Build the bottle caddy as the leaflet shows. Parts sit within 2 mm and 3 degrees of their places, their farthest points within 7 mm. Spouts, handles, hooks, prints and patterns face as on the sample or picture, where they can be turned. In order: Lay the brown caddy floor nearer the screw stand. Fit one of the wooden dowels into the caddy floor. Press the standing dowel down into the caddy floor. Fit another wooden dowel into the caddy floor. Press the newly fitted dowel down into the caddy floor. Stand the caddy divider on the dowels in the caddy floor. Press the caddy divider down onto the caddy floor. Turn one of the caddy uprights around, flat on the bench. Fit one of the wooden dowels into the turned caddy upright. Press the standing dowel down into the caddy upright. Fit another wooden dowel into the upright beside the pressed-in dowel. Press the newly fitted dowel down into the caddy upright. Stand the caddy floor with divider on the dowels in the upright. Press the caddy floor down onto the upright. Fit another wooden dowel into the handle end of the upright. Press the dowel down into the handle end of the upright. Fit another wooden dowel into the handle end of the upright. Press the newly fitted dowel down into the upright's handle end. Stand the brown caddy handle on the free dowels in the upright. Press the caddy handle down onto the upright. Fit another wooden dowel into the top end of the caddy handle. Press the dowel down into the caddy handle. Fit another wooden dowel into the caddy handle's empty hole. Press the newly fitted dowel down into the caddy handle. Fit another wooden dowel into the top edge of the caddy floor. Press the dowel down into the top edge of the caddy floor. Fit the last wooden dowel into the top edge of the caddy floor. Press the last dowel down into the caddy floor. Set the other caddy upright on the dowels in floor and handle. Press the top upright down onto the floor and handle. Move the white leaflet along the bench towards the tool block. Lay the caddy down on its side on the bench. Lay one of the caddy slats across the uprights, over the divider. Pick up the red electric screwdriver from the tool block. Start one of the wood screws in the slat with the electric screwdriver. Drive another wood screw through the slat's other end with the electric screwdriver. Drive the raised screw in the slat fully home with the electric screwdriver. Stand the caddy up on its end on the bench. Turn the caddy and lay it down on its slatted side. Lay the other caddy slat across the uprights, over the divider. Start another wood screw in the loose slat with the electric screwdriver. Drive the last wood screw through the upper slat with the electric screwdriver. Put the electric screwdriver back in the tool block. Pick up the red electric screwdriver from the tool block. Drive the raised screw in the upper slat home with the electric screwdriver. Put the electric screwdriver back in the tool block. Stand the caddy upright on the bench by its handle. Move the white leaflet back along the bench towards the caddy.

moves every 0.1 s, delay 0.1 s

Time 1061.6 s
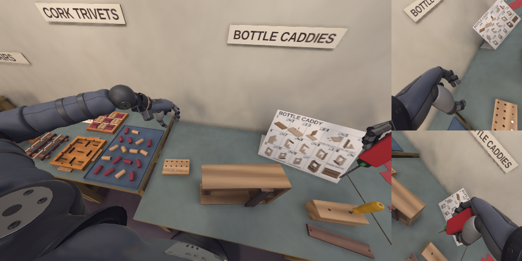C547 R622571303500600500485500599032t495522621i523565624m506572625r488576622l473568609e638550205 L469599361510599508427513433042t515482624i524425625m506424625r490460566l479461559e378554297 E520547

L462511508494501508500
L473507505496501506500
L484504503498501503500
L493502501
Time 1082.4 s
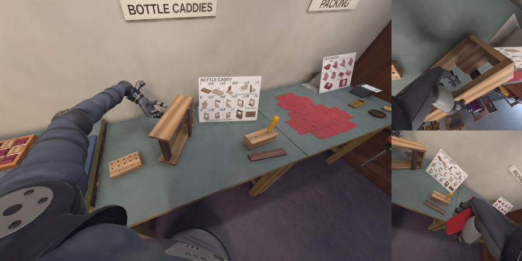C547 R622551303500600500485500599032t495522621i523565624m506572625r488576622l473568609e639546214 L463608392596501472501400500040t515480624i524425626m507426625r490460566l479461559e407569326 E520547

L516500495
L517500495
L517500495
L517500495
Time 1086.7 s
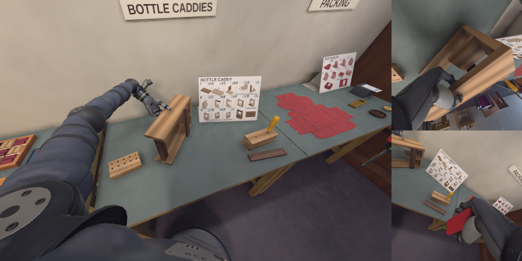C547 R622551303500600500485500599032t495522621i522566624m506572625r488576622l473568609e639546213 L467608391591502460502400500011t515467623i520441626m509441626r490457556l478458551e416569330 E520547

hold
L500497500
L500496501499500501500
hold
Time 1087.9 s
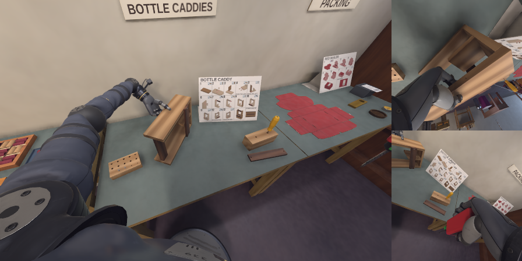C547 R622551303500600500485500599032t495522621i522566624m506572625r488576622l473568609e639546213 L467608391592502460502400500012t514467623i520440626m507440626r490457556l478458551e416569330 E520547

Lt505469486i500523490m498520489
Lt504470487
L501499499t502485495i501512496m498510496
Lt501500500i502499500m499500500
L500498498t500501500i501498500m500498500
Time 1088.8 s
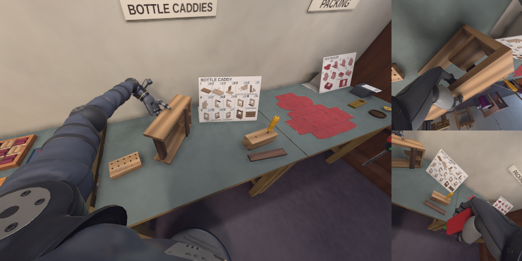C547 R622551303500600500485500599032t495522621i521566624m505572625r488576622l473568609e639546213 L467607392592502460502400500020t514471624i520435627m507435626r490457556l478458551e417569331 E520547

Lt501510500i502489499m499490499r500504506l501502505
Lt501506500i502495499m499495500r500501509l501503504
Li502500500r500500508l501502505
Li502501500r500499508l500501504
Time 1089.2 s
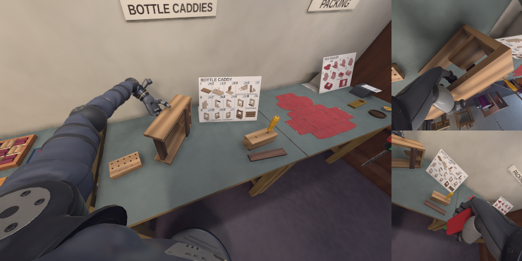C547 R622551303500600500485500599032t495522621i521566624m505572625r488576622l473568609e639546213 L467607392592502460502400500042t515482624i522424625m506424625r490461564l479461556e417569331 E520547

Lr499499506
hold
hold
hold
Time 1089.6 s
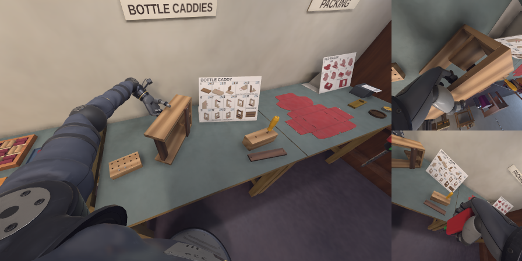C547 R622551303500600500485500599032t495522621i521566624m505572625r488576622l473568609e639546213 L467607392591502460502400500043t515482624i524425625m506424625r490460569l478461559e417569331 E520547

L505503497500497500500
L509504494500495500500
L510505492500494499500r500500501
L510504493501494499500r501500500e481501489
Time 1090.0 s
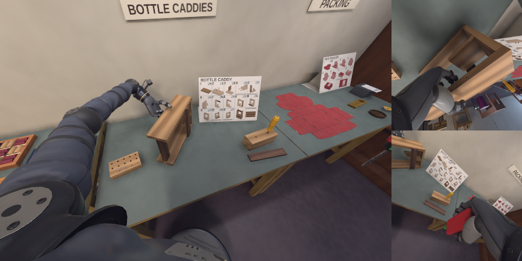C547 R622551303500600500485500599032t495522621i521566624m505572625r488576622l473568609e639546213 L470608390594501465501400500042t515482624i524425625m506424625r490460569l478461559e411570328 E520547

hold
Lr501500499
Lr500500499
Lt500496500i500505500m500505500r500500498
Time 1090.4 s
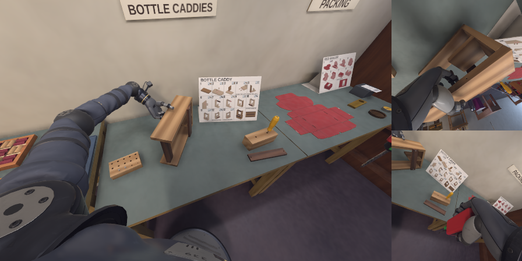C547 R622551303500600500485500599032t495522621i521566624m505572625r488576622l473568609e639546213 L471609389595501467501400499042t515482624i524425625m506424625r491460568l479461559e409570326 E520547

L501500499
Lt500496500i500505500m500505500
Lt500496500i500505500m500505500
Li500505500m500505500
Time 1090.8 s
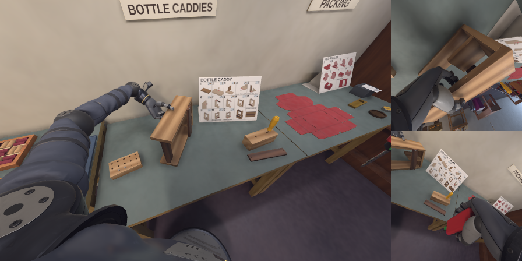C547 R622551303500600500485500599032t495522621i521566624m505572625r488576622l473568609e639546213 L471609389595501468501400499032t515478624i524431625m506430625r491460566l479461559e408570326 E520547

Lt500497500i500505500m500505500
Lt500497500i500505500m500505500
Lt500496500i500505500m500505500
Lt500496500i500505500m500505500
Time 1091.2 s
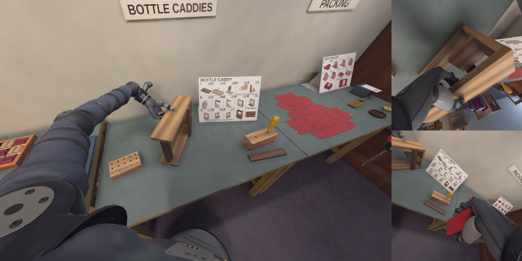C547 R622551303500600500485500599032t495522621i521566624m505572625r488576622l473568609e639546213 L471609389595501467501400499022t515474624i524437625m506437625r491460566l479461559e408570326 E520547

Lt500496500i500505500m500505500
Lt500496500i500505500m500505500
Lt500501500i500505500m500505500
Lt500499500i500502500m500501500
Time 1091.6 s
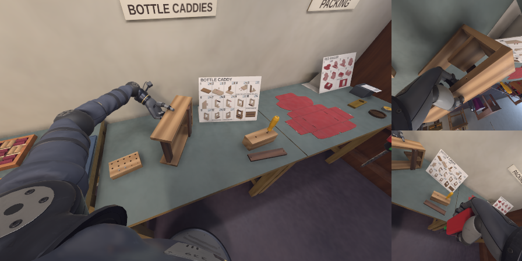C547 R622551303500600500485500599032t495522621i521566624m505572625r488576622l473568609e639546213 L471609389595501468501400499016t515473625i524442626m506442626r491460566l479461559e408570326 E520547

Lt501485496i498507497m500506497r499500498l500500499
Lt503471489i497513494m499511493r500500497l501500497
Lt504463484i496517492m499516491
Rt512532492i499483494r500496499 Lt504465484r500500497l501499497
Li497518492m498517492r500500497l501499497
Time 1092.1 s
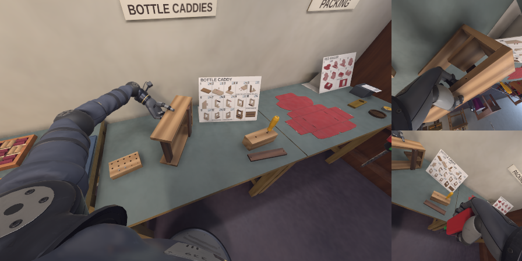C547 R622551303500600500485500599032t494522621i521566624m505572625r488576622l473568609e639546214 L471609389595501468501400499012t515469624i522443625m508442625r491460564l479461557e408570326 E520547

hold
Lm498517491r500500497l500500498
hold
L501499499r500500497l500500498
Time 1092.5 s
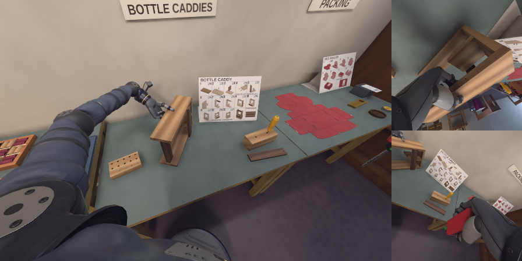C547 R622551303500600500485500599032t494522621i522566624m505572625r488576622l473568609e639546213 L471609389595501468501400499012t515469624i522443625m509443625r491460560l479460554e408570326 E520547

L505498499500499502500
L511496497501499505500
L519494495503500509500r499499499l500499499
L526492493504500513500
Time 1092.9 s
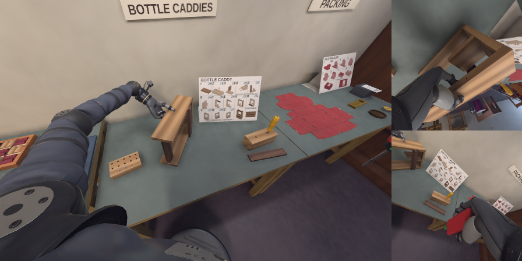C547 R622551303500600500485500599032t494522621i522566624m505572625r488576622l473568609e639546213 L474608389595506469506400498011t516469624i523443625m510443625r491460558l479460552e407568326 E520547

L532491492504500515500
L535492491505499516500m495517490r500499499l500499499
L536494490505499517500
L535496490504499517500e516483512
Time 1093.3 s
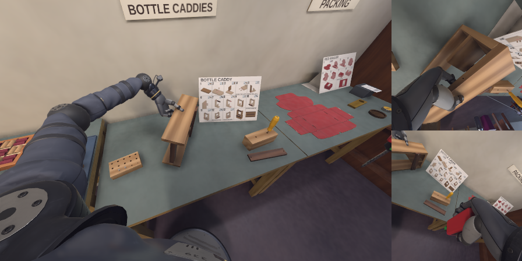C547 R622551303500600500485500599032t494522621i522566624m505572625r488576622l473568609e639546213 L487606385591529470528404492012t516470624i522443625m510443625r490459557l478459551e409563328 E520547

L534499491504500517500t504465484r500498499e521485513
L534501491505500517500e526489514
L534504490505499517500e529490514
L533506490504499517500e532490513
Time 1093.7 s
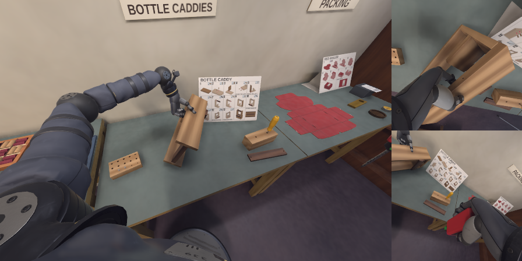C547 R622552303500600500485500599032t494522621i522566624m505572625r488576622l473568609e639546213 L501607382581553473551415486012t516470624i522443625m510443625r490457556l478458551e420558334 E520547

Rt514532493m500487495 L532508490504500517500e537491513
L531511491504500516500e539492511
L530513491504499516500
L528514492505499517500
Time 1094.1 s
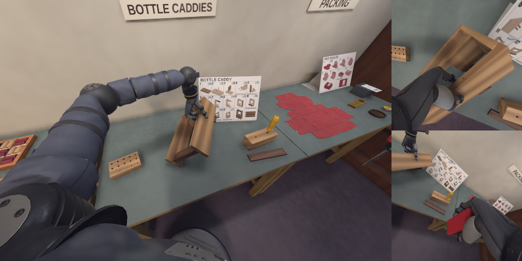C547 R622552303500600500485500599032t494522621i522566624m506572625r488576622l473568609e639546213 L515611378566572478570431482012t516470624i522443625m510443624r490457556l478458551e437554339 E520547

L528516492505499517500i498516493m495517490
L527518494504499517500
L526520494504499516500
L524520494505499516500
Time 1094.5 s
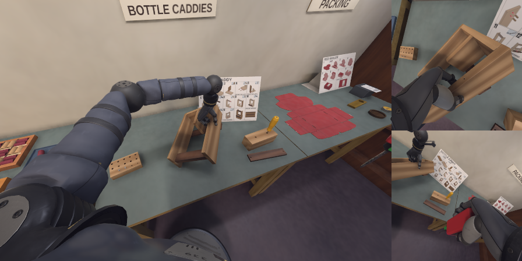C547 R622552303500600500485500599032t494522621i522566624m506572625r488576622l473568609e639546213 L526620375545588483585452479012t515470624i523443625m510443624r490457556l478458551e459555340 E520547

L523521494505500516500
L520519495504500515500
L517518495504499513500t505464484m495518490
L514516496504499511500
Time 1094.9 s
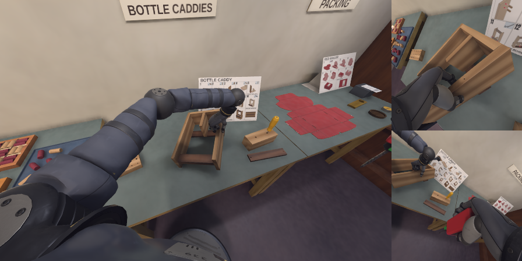C547 R622552303500600500485500599032t494522621i522566624m506572625r488576622l473568609e639546213 L535630373524597489594474477012t516470624i523443625m510443624r490457556l478458551e481560334 E520547

L512516496503500510500e538520479
L510514497503500509500m498517491e536522476
L509514497503500508500m499516492
L507511498503499507500
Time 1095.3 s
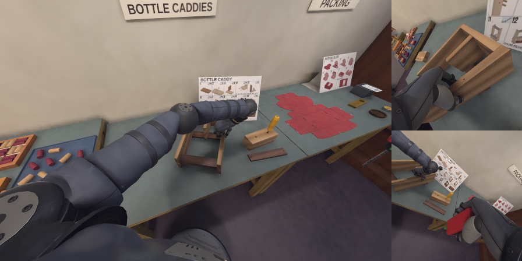C547 R622551303500600500485500599032t494522621i522566624m506572625r488576622l473568609e639546213 L540637372509599493597490476012t515470624i522443625m508443625r490457556l478458551e498568323 E520547

L504506498m496518490
L501500499501500501500
L499497501i498515494m495519489
hold
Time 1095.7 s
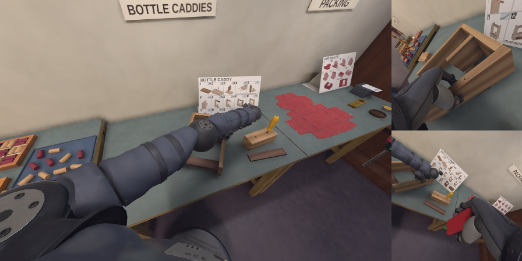C547 R622551303500600500485500599032t494522621i522566624m506572625r488576622l473568609e638546213 L541640372503600495597495476012t516470624i523443625m510443625r490457556l478458551e506571316 E520547

hold
Lt506464483m498517491
hold
R499501499e500503501 L499500500m500515493e502503498
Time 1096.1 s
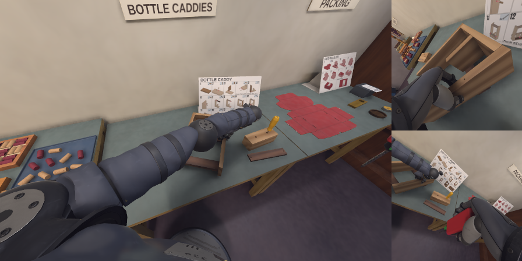C547 R622551303500600500485500599032t494522621i522566624m506572625r488576622l473568609e639546213 L541640372504600495597495476012t515470624i523443625m503443625r490457556l478458551e506571316 E520547

R498504499e500506501 L499503500m504510495e502505498
Re500505500 L499503499e501504500
R499500499 Lm500514493e501502501
R499498499 Lm499516492
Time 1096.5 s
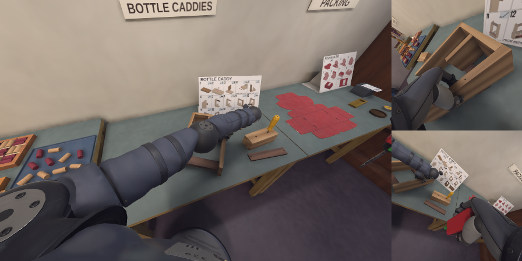C547 R622552303500600500485500599032t494522621i522566624m506572625r488576622l473568609e639547213 L541641372503600495597496476012t516470624i523443625m506443625r490457556l478458551e506571315 E520547

hold
Lm500514493
Lt504465485i498514494m501513494e508500492
L500498500t502482495i499507498m501506498e508500492
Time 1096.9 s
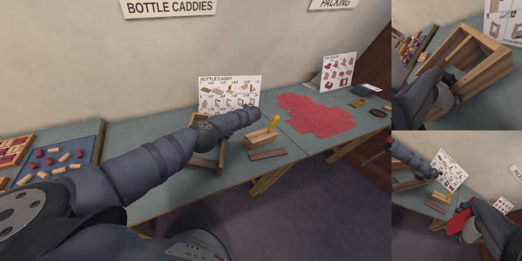C547 R622552303500600500485500599032t494522621i522566624m506572625r488576622l473568609e639547213 L541641372503600495597495476012t516470624i523443625m504443625r490457556l478458551e506572316 E520547

Lt500501500i499500500m500501500
Lt500501500i499498500m499499500
Lt500502499i500497499m499497499
Lt500502499i500496499m499496499
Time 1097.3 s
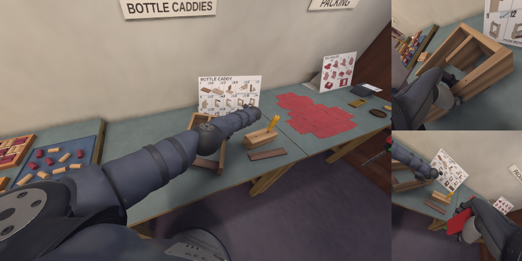C547 R622552303500600500485500599032t494522621i522566624m506572625r488576622l473568609e639547213 L541641372504600495597495476016t516473625i523442626m504442625r490457556l478458551e508572314 E520547

Lt500506499i500490500m500491500r500502502l500501502
Lt500512500i500485501m501485501r500501504l500501503
Rt515532492m499487495r501496500 L500501499t500508500m502487500r500502507l501502506
Lt499503500i500493500m502492500l500500504
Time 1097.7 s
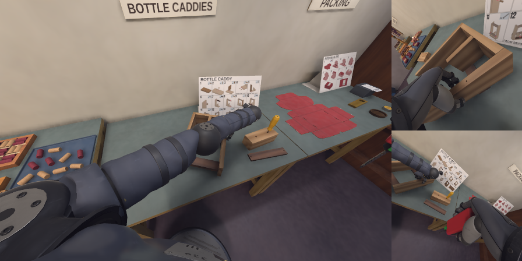C547 R622552303500600500485500599032t494522621i522566624m506572625r488576622l473568609e639547213 L541641372504600495597495476037t516481624i523429626m504430625r490458559l478459553e508572314 E520547

Lm502497500r500500504l500500502
Lr500500502l500500502
Lr500500502
hold
Lr500500502l500500502
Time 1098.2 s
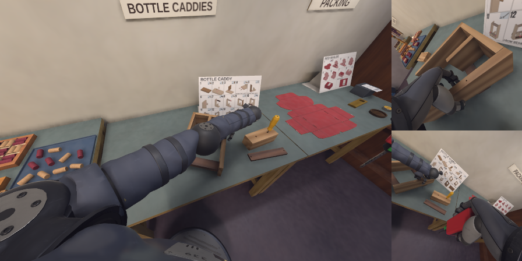C547 R622552303500600500485500599032t495522621i522566624m505572625r488576622l473568609e639547213 L541641372504600495597495476042t515482624i523425625m506425625r490459565l478460558e508572314 E520547

Lr500501501
hold
Ll501501501
L499498500
L499495500
L499490500
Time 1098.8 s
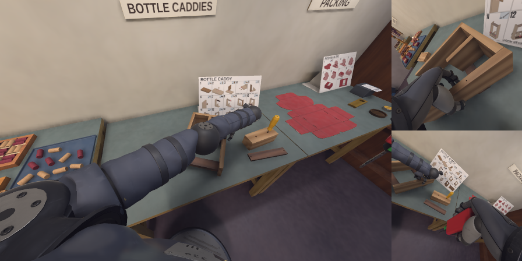C547 R622552303500600500485500599032t495522621i522566624m505572625r488576622l473568609e639547214 L541640372504600495597495476042t515482624i523425625m506425625r490460566l479461560e506572316 E520547

L498485501e489491515
L498479501e490487514
L498475501e489487514
L499475500499502500500e487487513
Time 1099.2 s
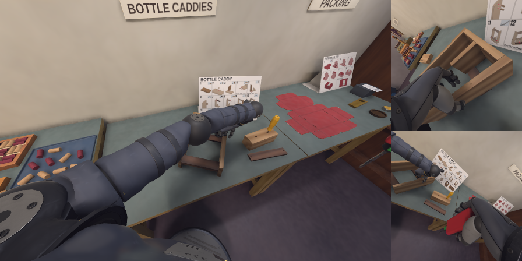C547 R622552303500600500485500599032t495522621i522566624m505572625r488576622l473568609e639547213 L541632372504600495597495476042t515482624i523425625m506425625r490460566l479461560e500568322 E520547

Rt513532492r500495499 L498478501499505499500e482488515
L496481502499509498500e477488518
L495484502499512497500
L494487502499515496500
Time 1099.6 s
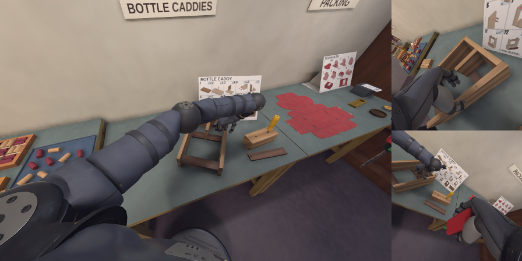C547 R622552303500600500485500599032t494522621i522566624m505572625r487576622l473568609e639547213 L540624373505600494593493465042t515482624i523425625m506425625r490460566l479461560e491562329 E520547

L493488502499517495500
L490489503499518495500
L488490503499518495500
L486490504499517495500
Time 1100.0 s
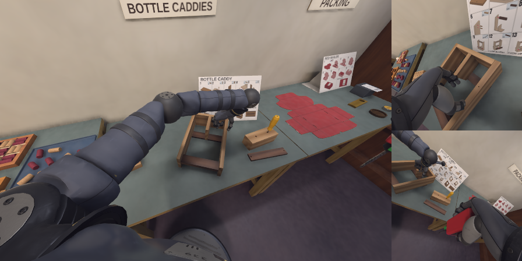C547 R622552303500600500485500599032t494522621i522566624m505572625r487576622l473568609e639547213 L536619374510599490580486442042t515482624i523425625m506425625r490460566l479461560e477559336 E520547

L485491504499517496500
L484490503500518496500e466489509
L483490503500518496500
L481490503500518496500
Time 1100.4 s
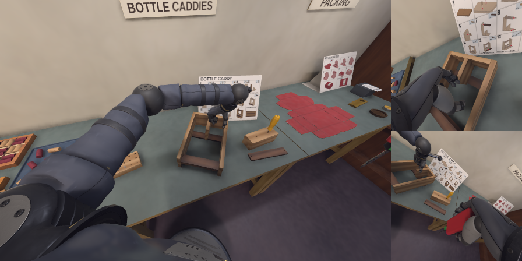C547 R622551303500600500485500599032t494522621i522566624m505572625r487576622l473568609e639546214 L530614375513598487562481423042t515482624i523425625m506425625r490460566l479461560e462554340 E520547

L479489503500518496500
L477489502501518497500
L476488501501518498500
L476488500502518499500
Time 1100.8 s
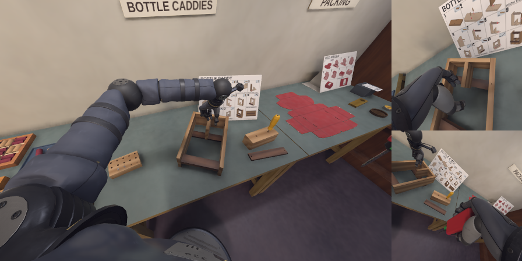C547 R622551303500600500485500599032t494522621i522566624m505572625r487576622l473568609e639546214 L521609376514598484538480410042t515482624i523425625m506425625r490460566l479461560e445552340 E520547

L475487499502517499500
L473487498502517499500
L471487497502518500500e461492491
L470488496503518501500e462491489
